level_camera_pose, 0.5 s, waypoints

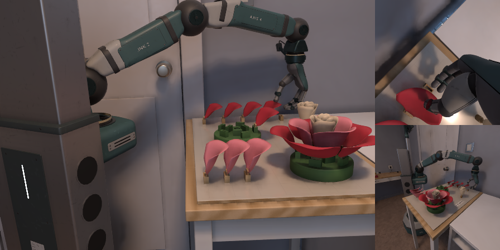R 309 258 1139, -60 80 0, 80 60 0, 26, tips 15 26 124, 21 67 125, 4 67 125. Base. Camera 329, -1 27 96, 100 5 0
R577565535440580500580560500026t500500500i500500500m500500500 B500500500

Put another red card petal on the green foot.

R571568535440580500580560500015t500502500i501490500m500490500
